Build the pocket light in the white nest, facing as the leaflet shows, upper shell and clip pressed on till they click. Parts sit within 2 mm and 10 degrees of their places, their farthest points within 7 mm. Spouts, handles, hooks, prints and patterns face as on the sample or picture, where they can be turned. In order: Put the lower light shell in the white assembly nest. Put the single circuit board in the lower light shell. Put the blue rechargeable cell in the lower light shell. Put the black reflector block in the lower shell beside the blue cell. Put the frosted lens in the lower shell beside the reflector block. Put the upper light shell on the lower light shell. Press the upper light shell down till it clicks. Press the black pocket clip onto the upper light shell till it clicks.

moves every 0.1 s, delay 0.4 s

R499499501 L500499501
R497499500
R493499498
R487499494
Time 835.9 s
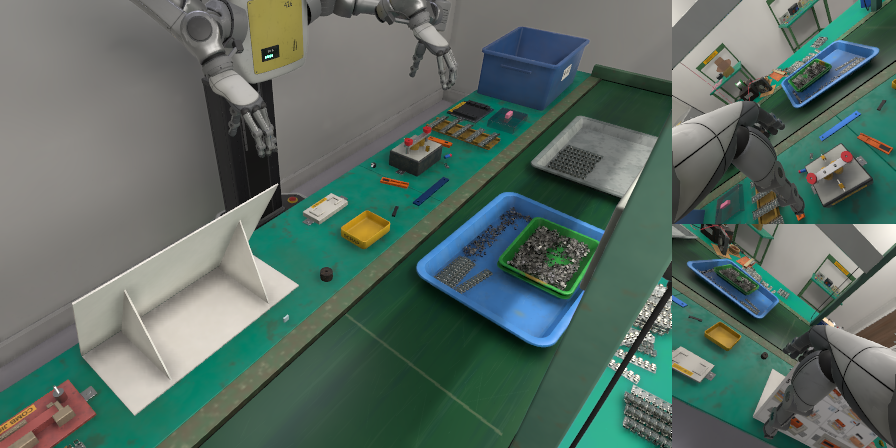C539 R452622481500600500574500433104t509490633i525612635m507613635r489613631e362532534 L566627581500600500426500567104t509510633i525388635m506387635r489387631e583607675

R481498489e495500504
R477498487e490504503
R476499487e490504503
R480499489
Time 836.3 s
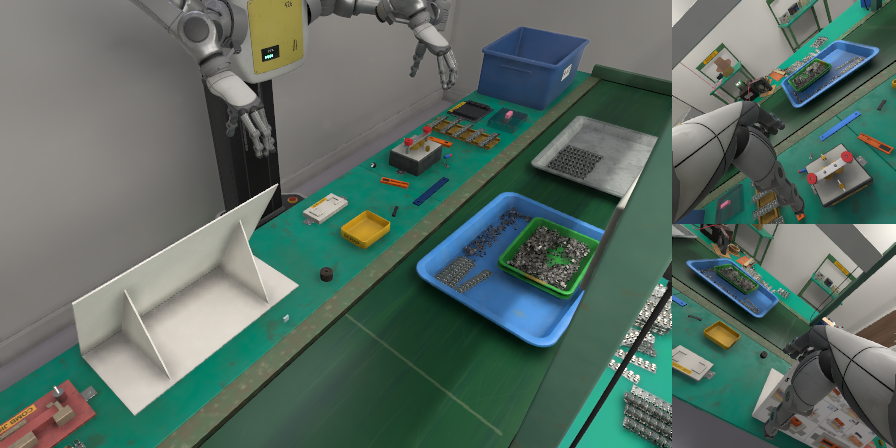C539 R451622480500600500574500433104t509490633i525612635m507613635r489613631e361532535 L567627581500600500426500567104t509510633i525388635m506387635r489387631e583607675

R486499492
R492499497 L500500502
hold
hold
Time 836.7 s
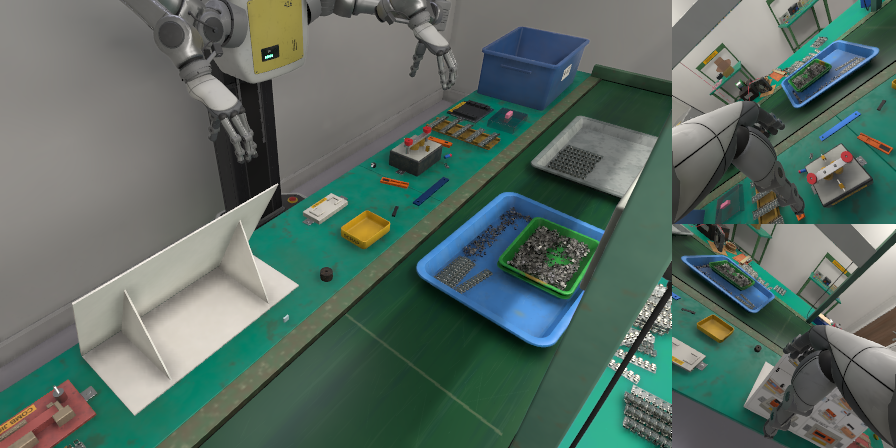C539 R441622474500600500574500433104t509490633i525612635m507613635r489613631e358532537 L566627581500600500426500567104t509510633i525388635m506387635r489387631e583607675

hold
hold
hold
R500498502
R499498503
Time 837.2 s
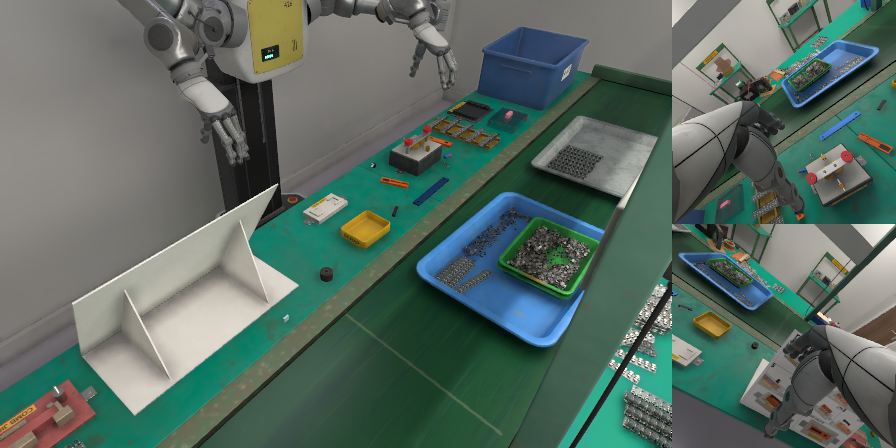C539 R439622472500600500574500433104t509490633i525612635m507613635r489613631e357531538 L566628581500600500426500567104t509510633i525388635m506387635r489387631e583607675

hold
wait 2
R500499501 B500498500
B501491500
B503482501
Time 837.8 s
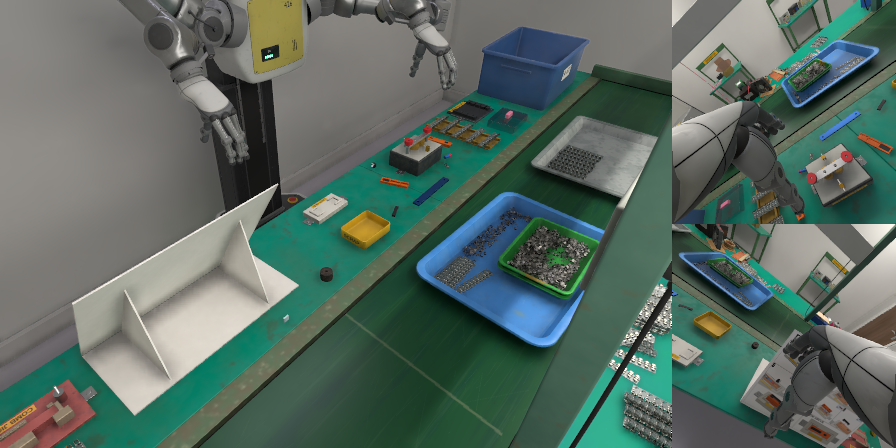C539 R438622473500600500574500433104t509490633i525612635m507613635r489613631e357531539 L566628581500600500426500567104t509510633i525388635m506387635r489387631e583607675

B504473501
B505464501
B506456501
B508449501
B508444501
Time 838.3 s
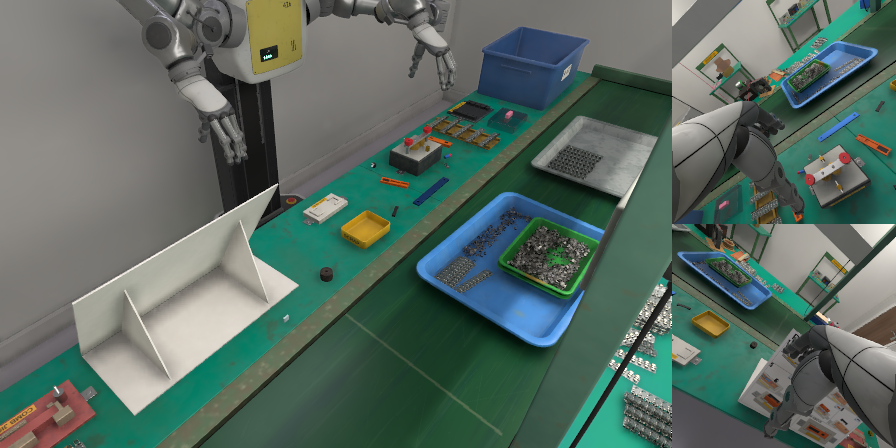C539 R437621471500600500574500433104t509490633i525612635m507613635r489613631e355531536 L565628579500600500426500567104t509510633i525388635m506387635r489387631e581607672

B509438502
B510434502
B510431502
B510430501
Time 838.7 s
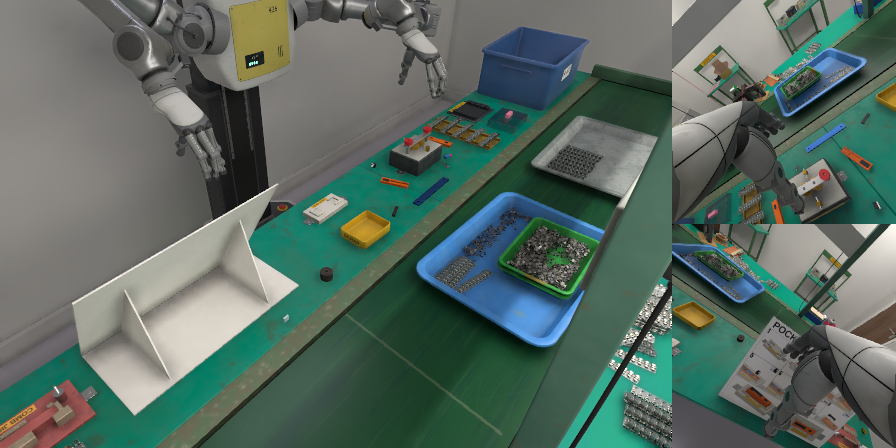C539 R427622455500600500574500433104t509490633i525612635m507613635r489613631e346531520 L555628564500600500426500567104t509510633i525388635m506387635r489387631e571607658

B510430502
B510431502
B510433502
B509436501
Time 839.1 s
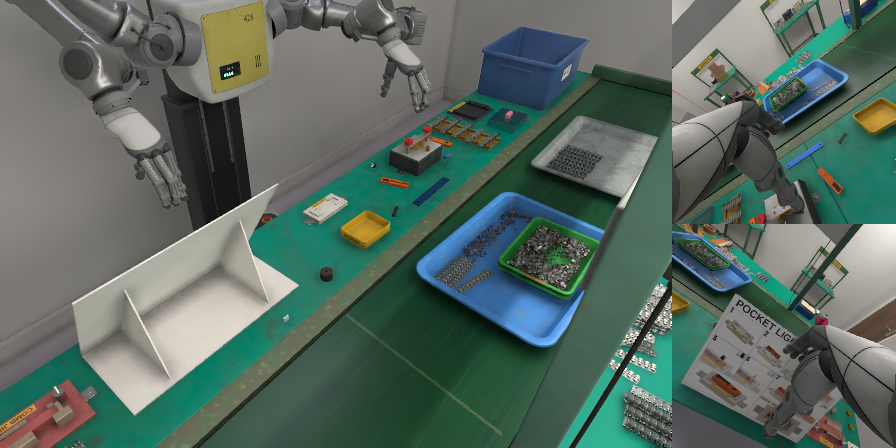C539 R413622432500600500575500433104t509490633i525612635m507613635r489613631e331531497 L540628541500600500426500567104t509510633i525388635m506387635r489387631e555607636

B508441501
B508446501
B507452501
B506460501
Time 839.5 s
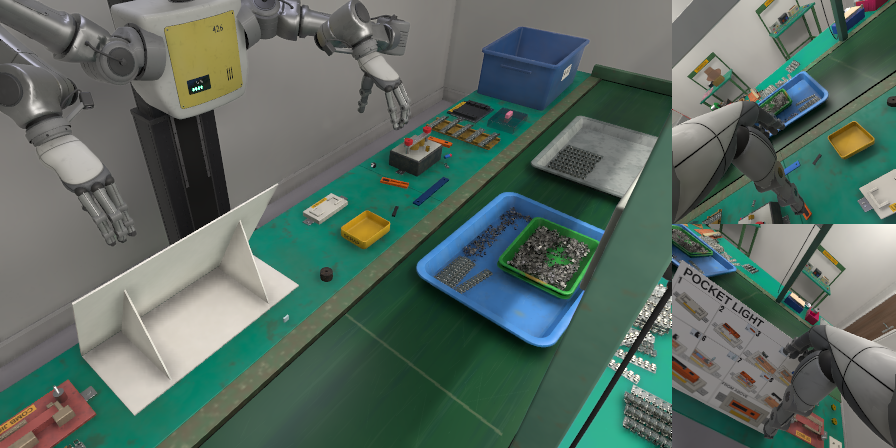C539 R399622410500600500575500434104t509490633i525612635m507613635r489613631e315531472 L525628520500600500425500566104t509510633i525388635m506387635r489387631e539607612

B505468501
B504476501
B502486501
hold
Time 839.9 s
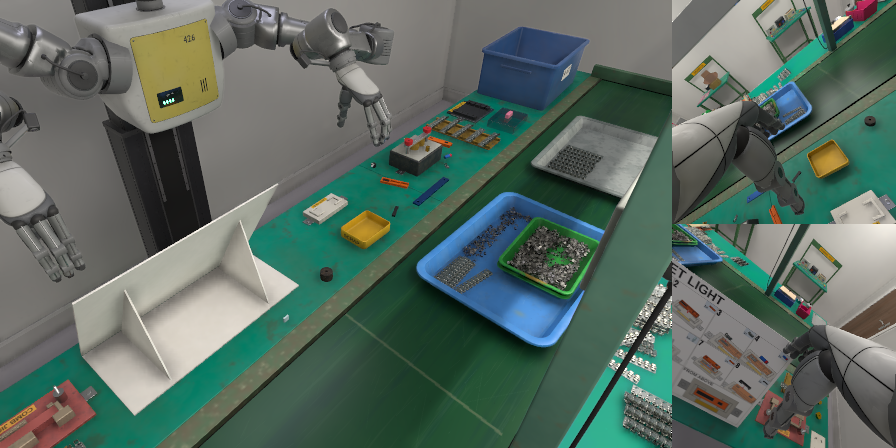C539 R385622387500600500575500434104t509490633i525612635m507613635r489613631e303531452 L511627498500600500425500566104t509510633i525388635m506387635r489387631e526607593

hold
hold
hold
hold
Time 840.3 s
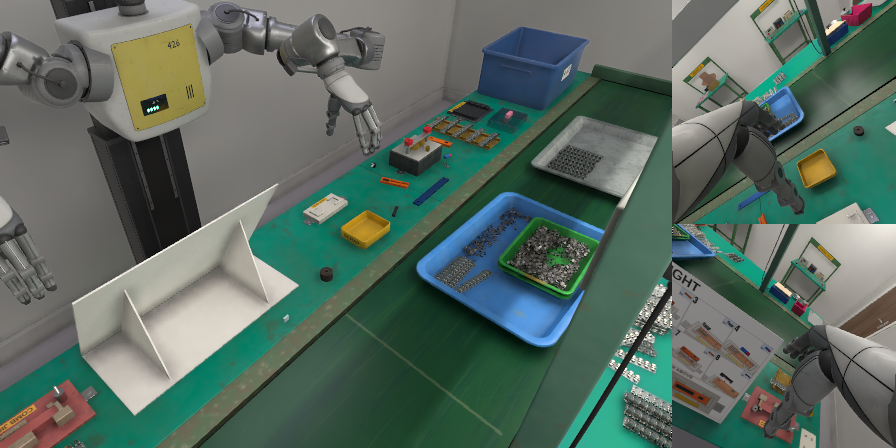C539 R380622379500600501575500434104t509490633i525612635m507613635r489613631e297531443 L505628489500600500425500566104t509510633i525388635m506387635r489387631e520607584

hold
hold
hold
hold
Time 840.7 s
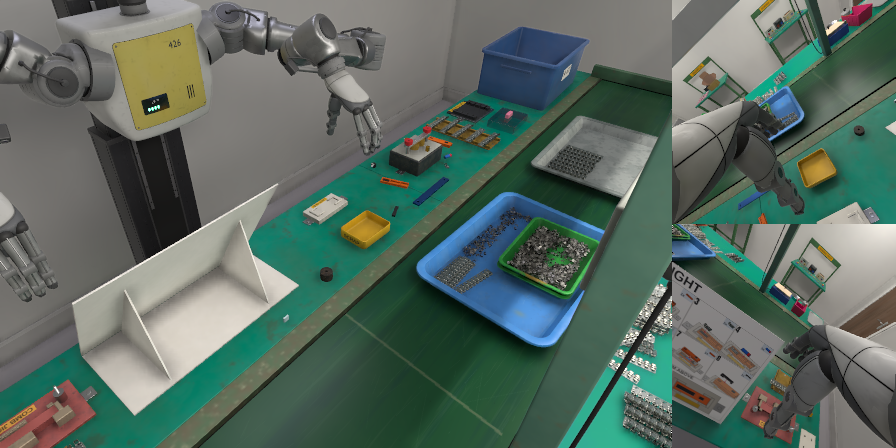C539 R380621379500600500576500434104t509490633i525612635m507613635r489613631e297531443 L506628490500600500425500566104t509510633i525388635m506387635r489387631e520607584

hold
hold
Li499500500m500502500
Li497500500m499521498r499511501
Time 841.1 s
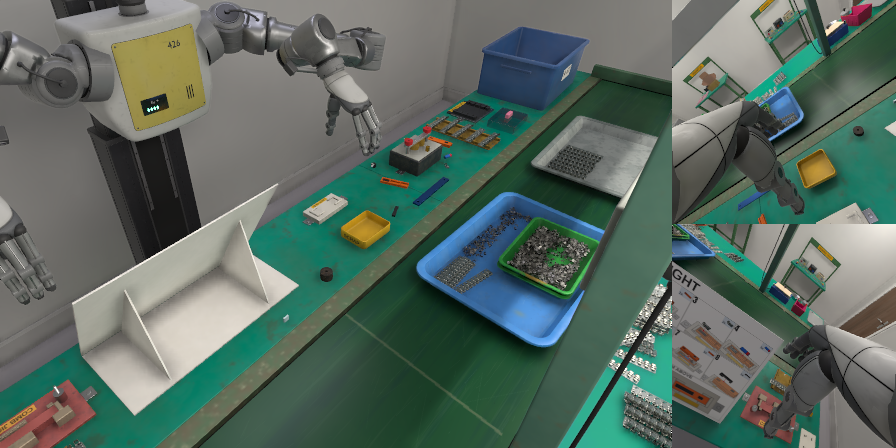C539 R380622379500600500575500434104t509490633i525612635m507613635r489613631e297531443 L505628489500600500425500566104t509510633i525388635m506387635r489387631e520607584

Li494500500m498547484r499545493
Li493500500m500559458r500564468
Lm501543454r501555443
Li497500500m502519466r502526448
hold
Lm500502493
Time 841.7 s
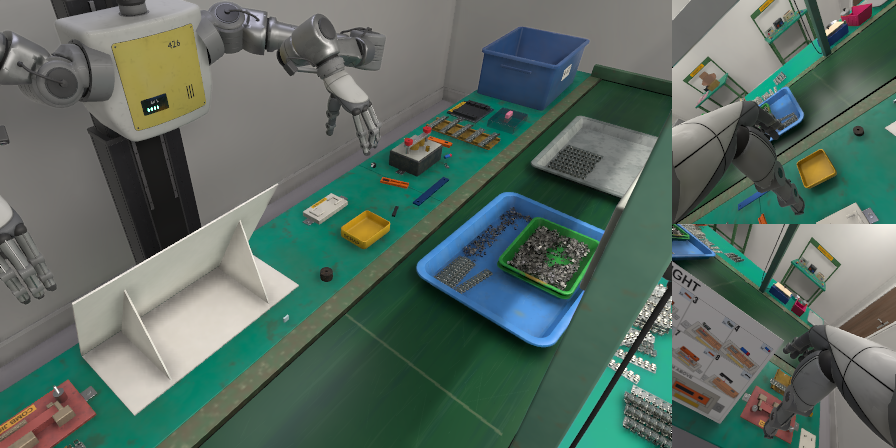C539 R380622379500600500575500434104t509490633i525612635m507613635r489613631e297531443 L505628489500600500425500566100t509510633i523388635m506400635r488393632e520607584

Lm500500495
L500500503500499500500
L501502505500497500500t500498501i500503501
L503506508500493499500t501494501i500508501m500500499
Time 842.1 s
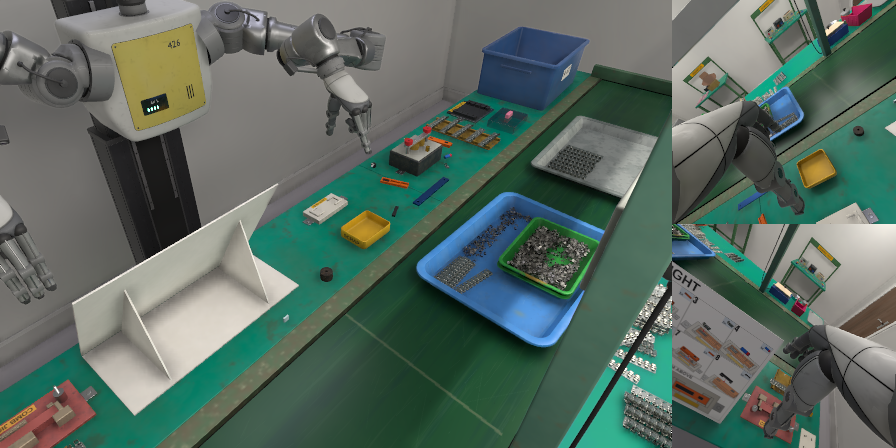C539 R380622379500600500575500434104t509490633i525612635m507613635r489613631e297531443 L505628489500600500425500566073t509510633i517388634m507453586r489457573e520607584

L505509512501490499500t502491501i500511501e500499504
L506512515502487499500t502490500i500511500e501492506
L508515518502484498500t501493500i500510499e502488509
L509517520502482498500i500510496e501488506
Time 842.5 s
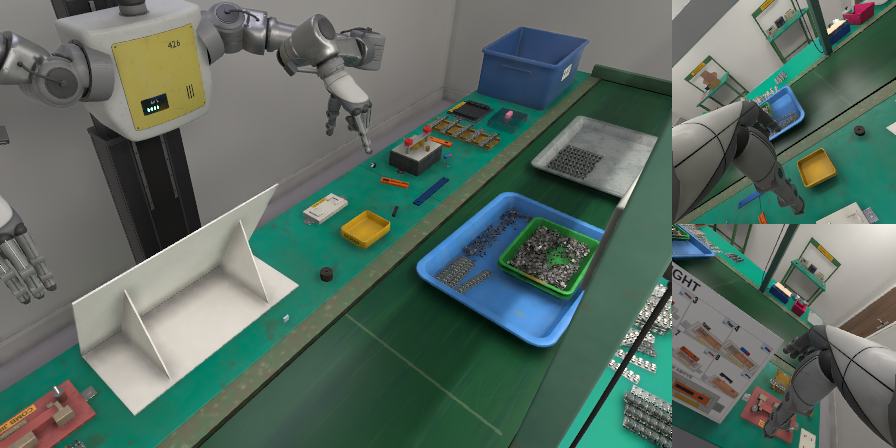C539 R380622379500600500575500434104t509490633i525612635m507613635r489613631e297531443 L505628490500600500424500564073t509510633i516388634m506453581r489457572e520607584

L509517521502481499500t501498499i500510493e501489506
L510516521502481499500t501494499i500510490e501488505
L510517521503481499500t502491496i500510492e501490504
L509517520503482499500t502490493i500510495e501489502
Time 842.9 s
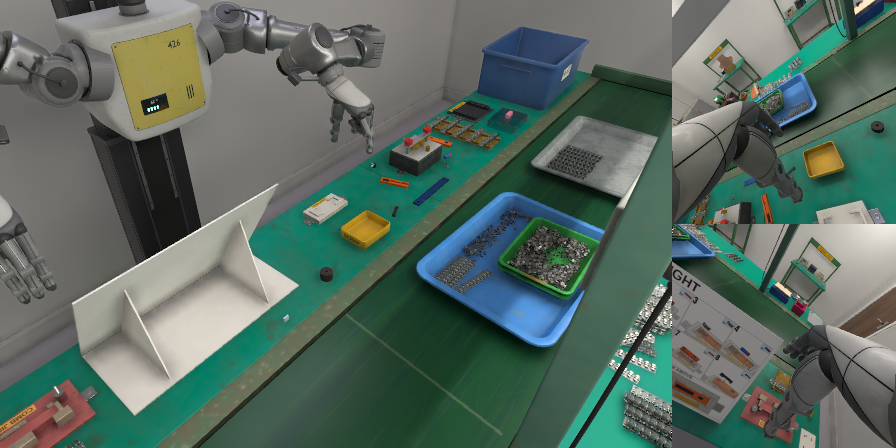C539 R380622379500600500575500434104t509490633i525612635m507613635r489613631e297531443 L508633496502600502413500549054t510498635i516403635m506453580r489457572e520605587

L509517520503482499500t502490490i500504498e501489501
L510517520503482499500t502490492i500503500e500491499
L510516520503482500500t502490495i500503500e500493498
L509517520503482500500t502491498e501490499
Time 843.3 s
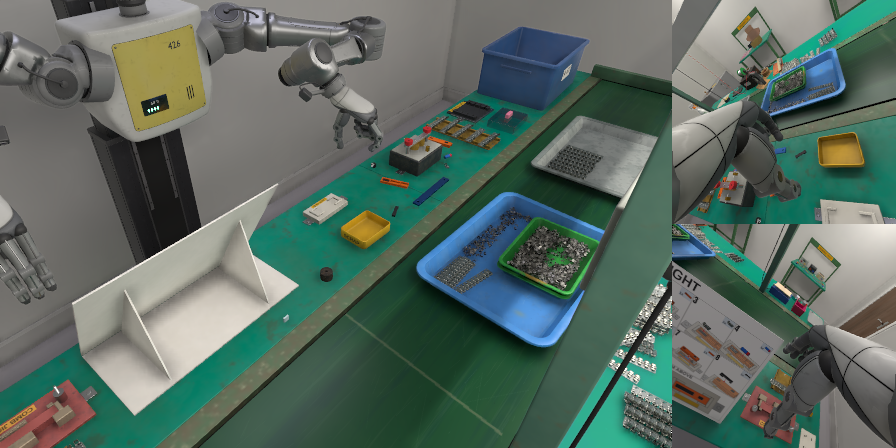C539 R380622379500600500575500434104t509490633i525612635m507613635r489613631e297531443 L512640503502600505404501527044t511494634i517415627m506453580r489457572e520601590

L509518520503481500500t499501502i500504499r500500499e500492500
L510515520502481500500t500495500i502511496m500500497r500500497e501491498
L509516520503482500500t499504499i500501500m501500500r501500500e500490498
L509518520503482500500t500500498m500500501r500500501e500493498
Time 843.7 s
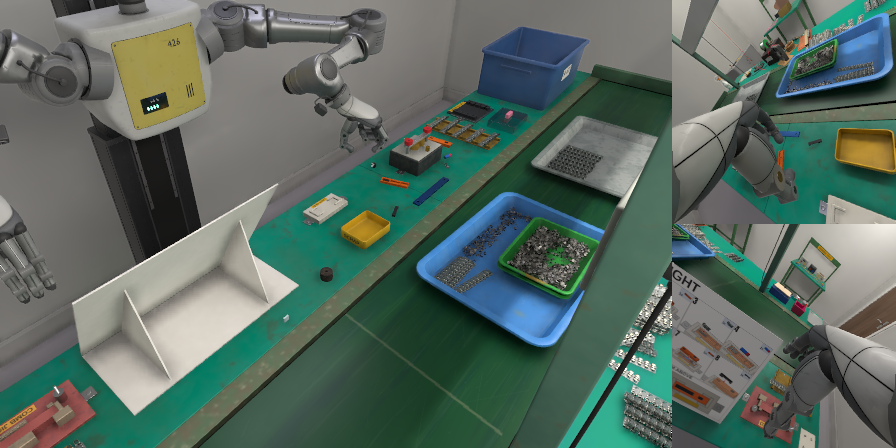C539 R380621379500600500575500434104t509490633i525612635m507613635r489613631e297530442 L517648512501599510400501497026t515480623i517422624m506453580r489457572e521596591

L510516520503482501500t500499499i499494502e500494499
L510517520502482501500t501496500e500493500
L510517520502482501500i500499500e500493499
L510517521502481501500e500491498
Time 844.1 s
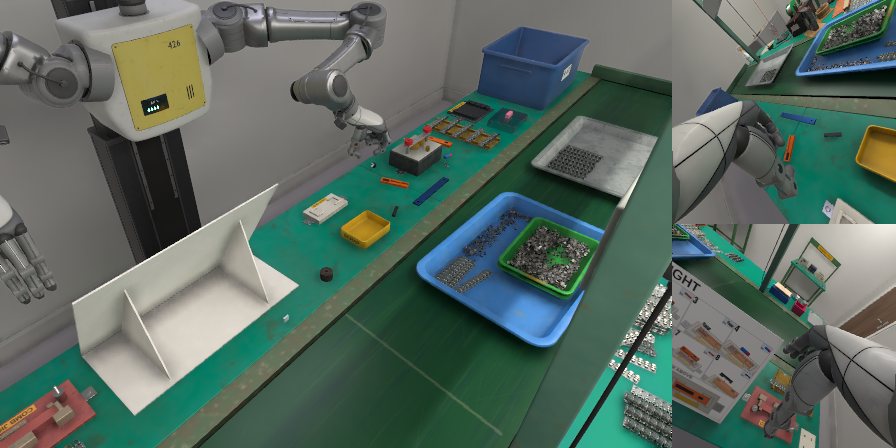C539 R380622379500600500575500434104t509490633i525612635m507613635r489613631e297531443 L521656521497599514405502470018t515476623i518430621m507453578r489457570e521593591

L510517521503481501500e500492496
L510517520503482501500e500494496
L510517520502482502500e500495497
L510516521501482502500e500494498
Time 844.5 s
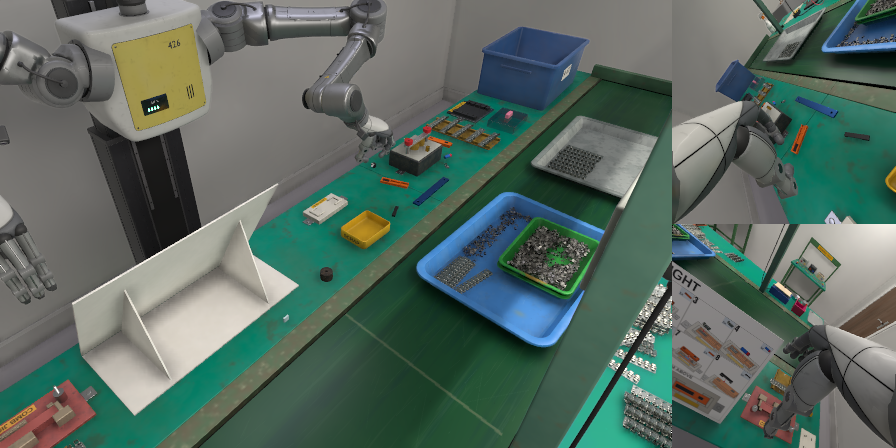C539 R380622379500600500575500434104t509490633i525612635m507613635r489613631e297531443 L525664529492598516416502446019t516475622i517425624m507453580r489457572e521589591

L510516521501482501500e500498499
L509517520502483501500
L509517518502484502500
L507516515501487502500
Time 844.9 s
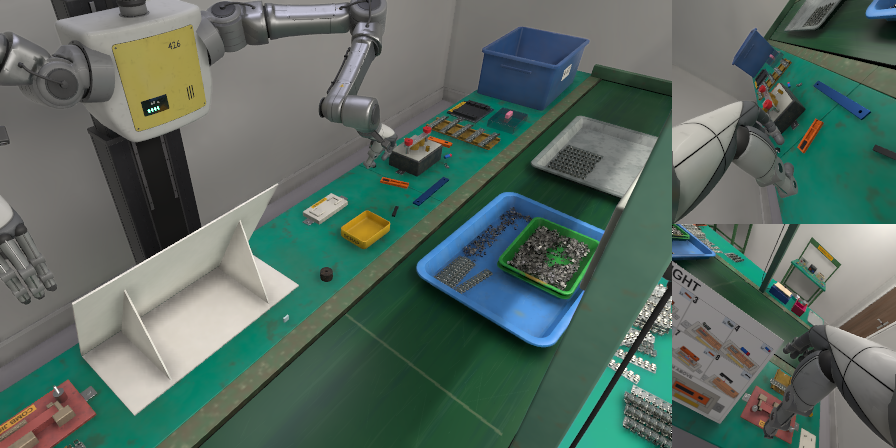C539 R380622379500600500575500434104t509490633i525612635m507613635r489613631e297531443 L529671536487598517431503427019t516474622i517425623m507453580r489457572e521586590

L505514511500491501500
L502510507500495500500
L501506503
L500503501
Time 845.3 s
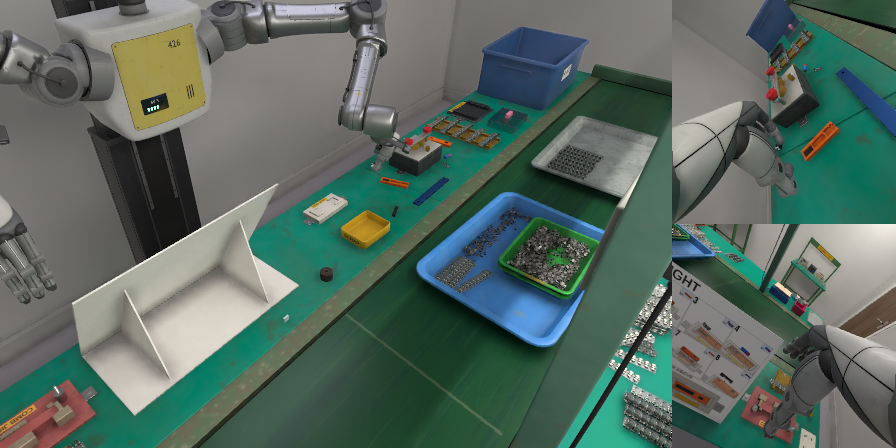C539 R380622379500600500575500434104t509490633i525612635m507613635r489613631e297531443 L533679545479597514455503411019t516474622i517425623m507453580r489457572e521588591

L500501500500500500500
hold
L499499501
hold
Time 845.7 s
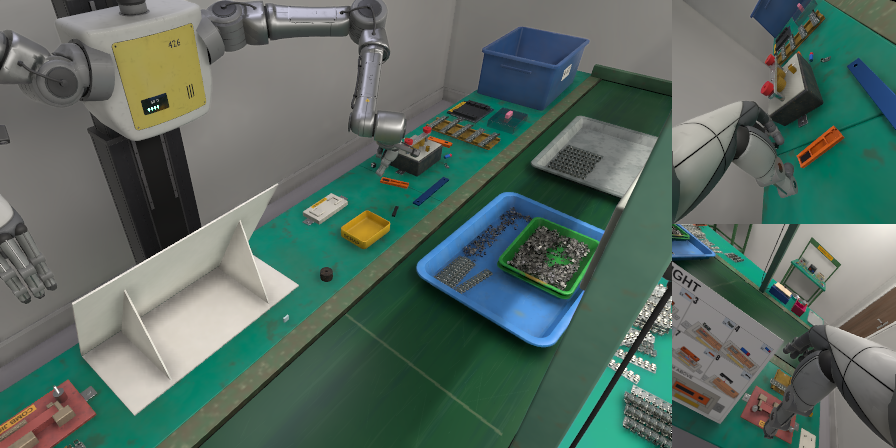C539 R380622379500600500575500434104t509490633i525612635m507613635r489613631e297531443 L535684548477597512463503407019t516474622i517425623m507453580r489457572e521590592

hold
hold
hold
hold
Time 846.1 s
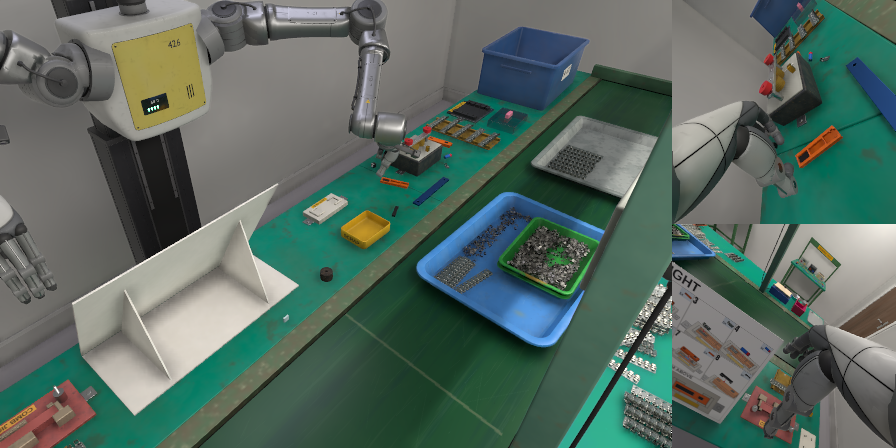C539 R380622379500600500575500434104t509490633i525612635m507613635r489613631e297531443 L535684548477596512463503407019t516474622i517425623m507453580r489457572e521591592

L499499501
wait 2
L500499501
L502500500
L505501498
L510504495
L514505493
L514507493
L512508494
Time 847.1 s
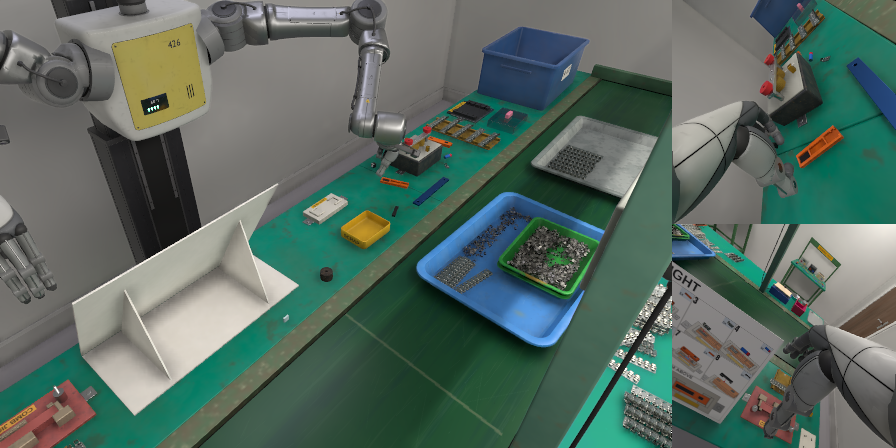C539 R380622379500600500575500434104t509490633i525612635m507613635r489613631e297531443 L535684548477596512463503407019t516474622i517425623m507453580r489457572e521591592

L507510496
L504510499
L501509501
L500508501
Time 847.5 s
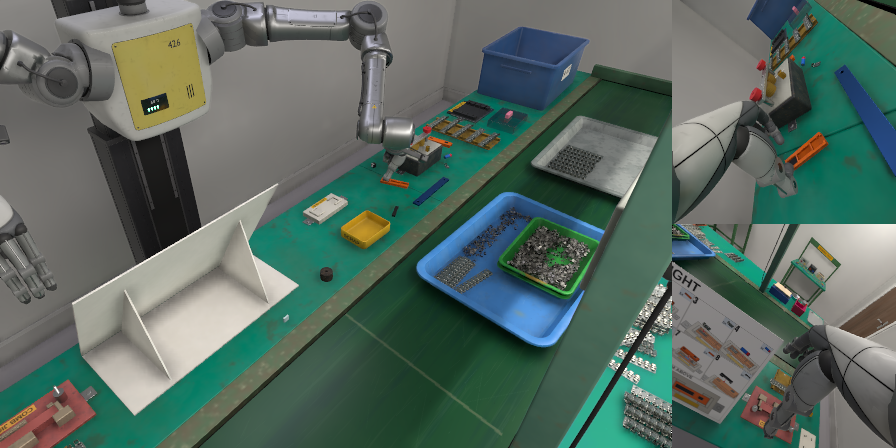C539 R380622379500600500575500434104t509490633i525612635m507613635r489613631e297531443 L540686545477596513464503407019t516474622i517425623m507453580r489457572e521593588

L500507501
L500505501
L499503501
hold
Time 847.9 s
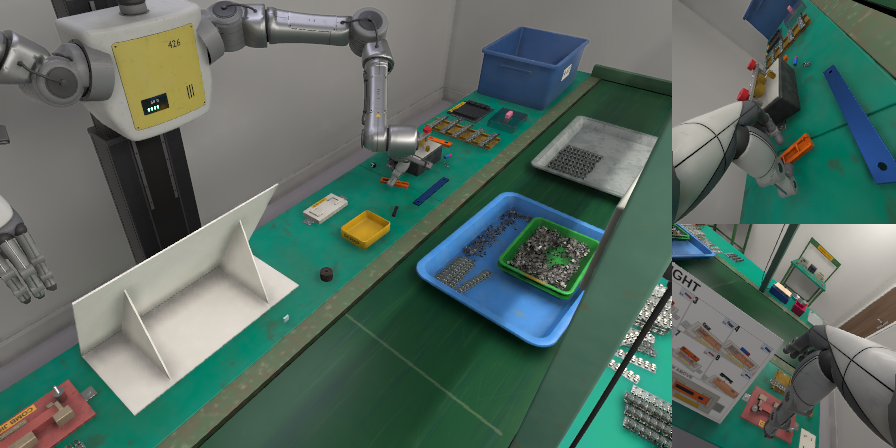C539 R380622379500600500575500434104t509490633i525612635m507613635r489613631e297531443 L543691544477596513463503407019t516474622i517425623m507453580r489457572e521596585

hold
L499500501
L499499501t500499500i500502500
L499498502t501496500i501505500
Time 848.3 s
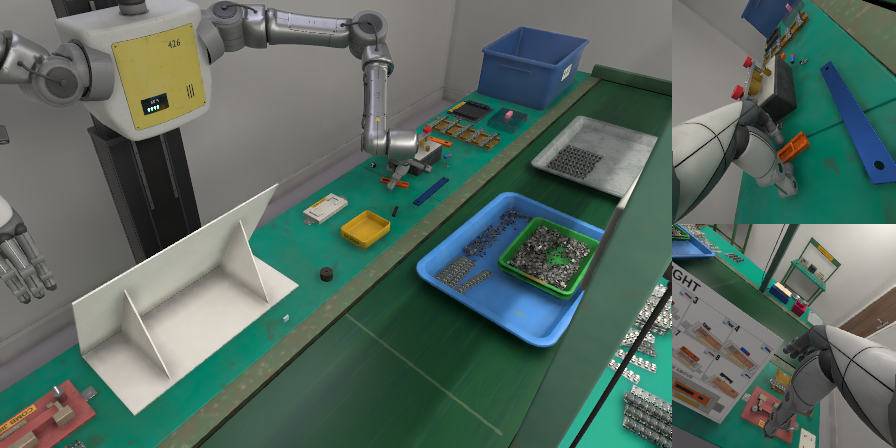C539 R380622379500600500575500434104t509490633i525612635m507613635r489613631e297531443 L543693544477597512463503407019t516474622i517425623m507453580r489457572e521598585

hold
L500499501t501496500i501505500
Lt501496500i500505500
Lt501496500i500505500
Lt501496500i500505500
Lt500500501i500501499
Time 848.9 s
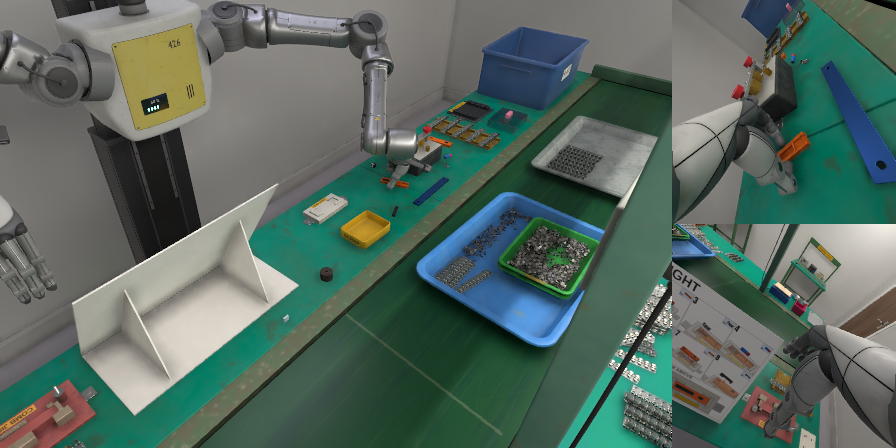C539 R380622379500600500575500434104t509490633i525612635m507613635r489613631e297531443 L543693544477596512463503407014t516471622i518428624m507453580r489457572e521598585

Lt500499500i500502499m500500498r500500498
Lm500500497r500500497
Lt500497499i500503499
Lm500500498r500499498
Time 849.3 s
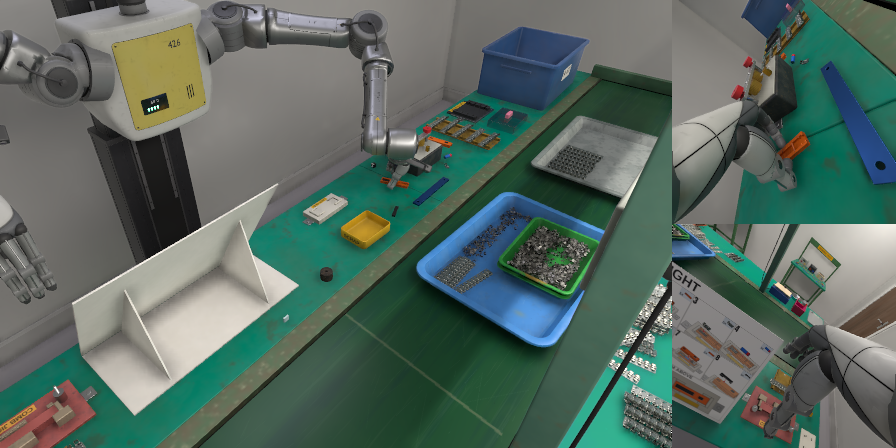C539 R380622379500600500575500434104t509490633i525612635m507613635r489613631e297531443 L543693544477596513463503407008t517467622i518432624m507453580r489457572e521598585

hold
L499499501m500500499
L499497501
L500495501
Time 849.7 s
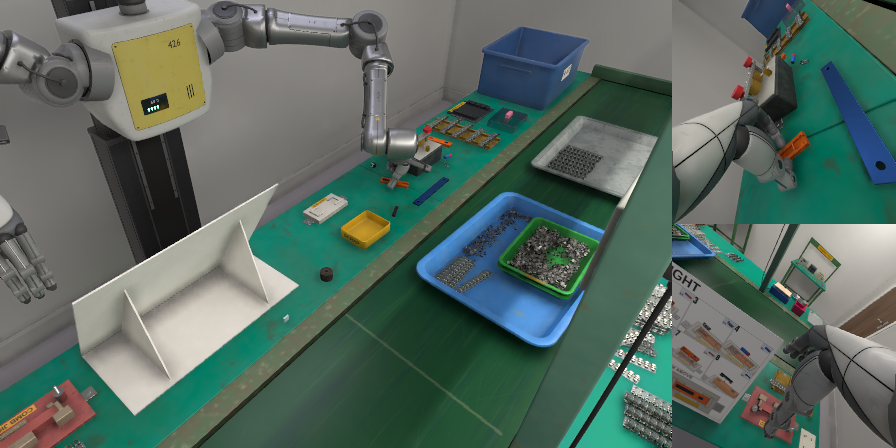C539 R380622379500600500575500434104t509490633i525612635m507613635r489613631e297531443 L543693544477597512463503407008t517467622i518433624m507453578r489457569e521598585

L500492501e501493496
L499490501e500491499
L499490500
L500493500
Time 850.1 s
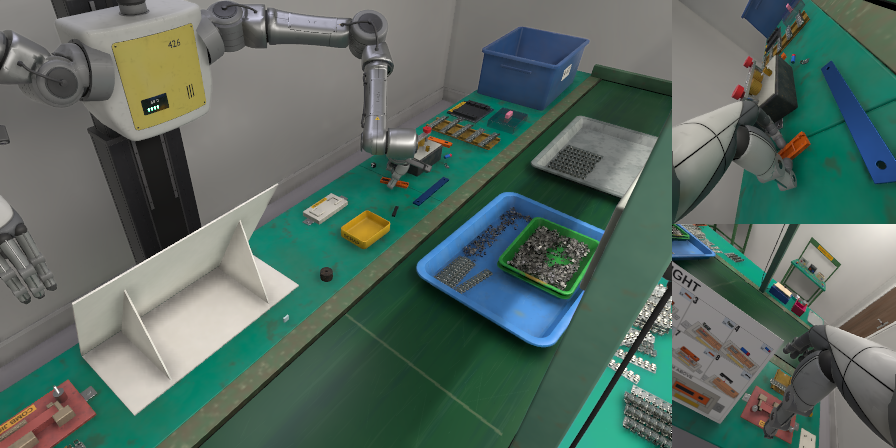C539 R380622379500600500575500434104t509490633i525612635m507613635r489613631e297531443 L543692544477596513463503407008t517467622i518433624m507453576r489456568e521597585

L500497501
L500498501
hold
hold
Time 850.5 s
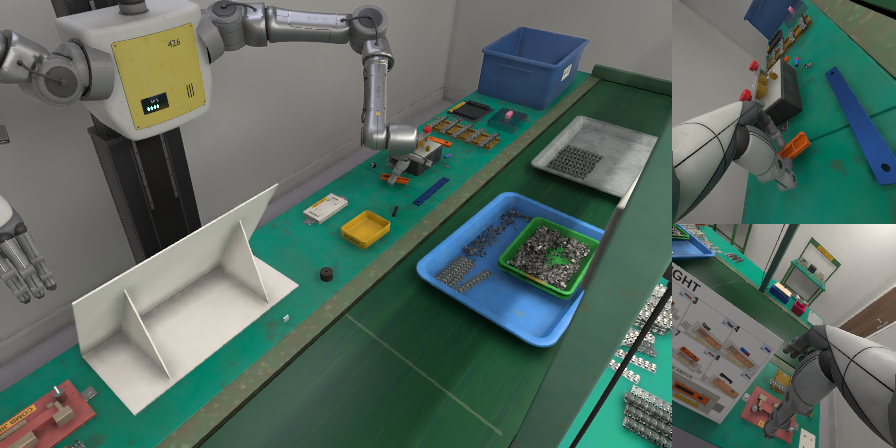C539 R380621379500600500575500434104t509490633i525612635m507613635r489613631e297530443 L543689544477597512463503407008t517467622i518433624m507453576r489456568e521594585

L499497500
L498495500500501500500
L496492499500504500500
L494491497500507500500
L490490494500511500500
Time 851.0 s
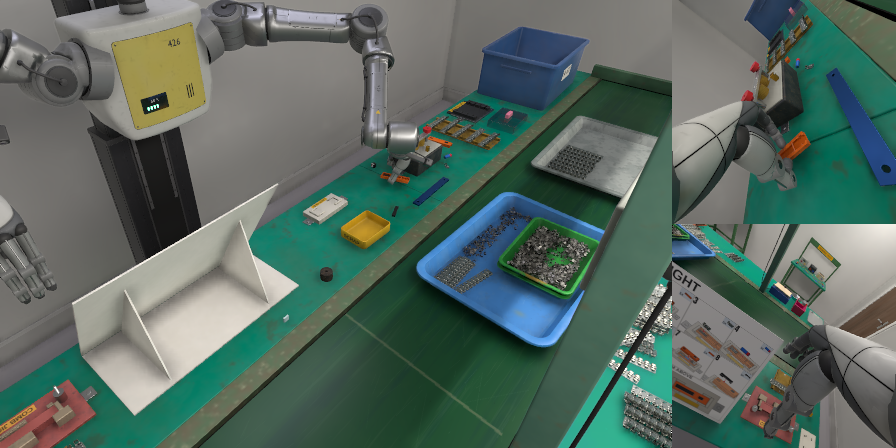C539 R380622379500600500575500434104t509490633i525612635m507613635r489613631e297530442 L543688544477596512463503407008t517467622i518433624m507453576r489456568e521594586

L486490492500514500500
L483490490500516500500
L482490489500518500500
L481491489500519500500
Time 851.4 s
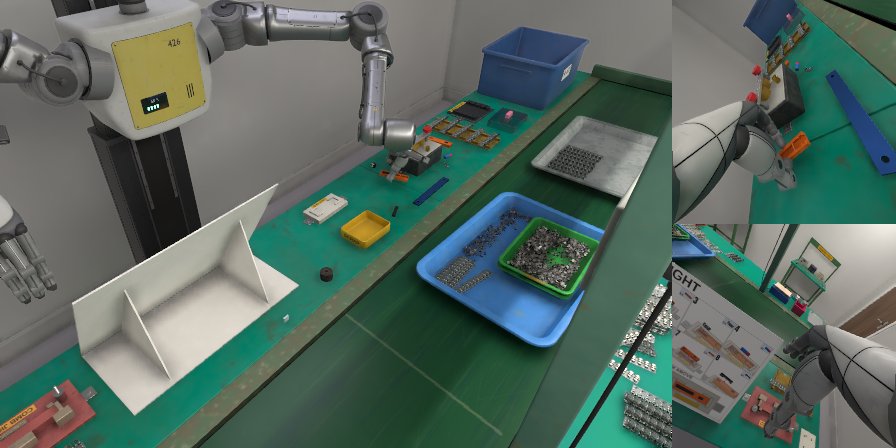C539 R380622379500600500575500434104t509490633i525612635m507613635r489613631e297530442 L541685543478597514458503409008t517467622i518433624m507453576r489456568e521592586

L481492489500518500500
L482493489500518500500
L482494489500518500500
L482496489500519500500e500497494
